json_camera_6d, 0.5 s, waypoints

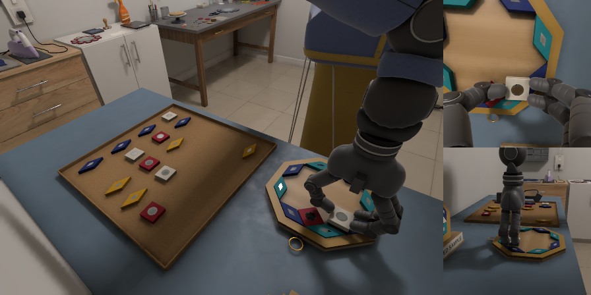R 242 138 481, 4 77 64, 80 36 -49, 33, tips 0 -28 159, 15 28 160, -15 28 160. Camera 461, -5 -76 -64
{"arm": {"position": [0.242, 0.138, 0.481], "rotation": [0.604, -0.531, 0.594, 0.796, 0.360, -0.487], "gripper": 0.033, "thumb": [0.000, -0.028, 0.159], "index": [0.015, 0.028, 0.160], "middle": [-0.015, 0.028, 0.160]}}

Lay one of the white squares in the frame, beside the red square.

{"arm": {"position": [0.241, 0.140, 0.485], "rotation": [0.604, -0.531, 0.594, 0.795, 0.361, -0.487], "gripper": 0.018, "thumb": [0.000, -0.022, 0.156], "index": [0.015, 0.023, 0.158], "middle": [-0.015, 0.023, 0.158]}}
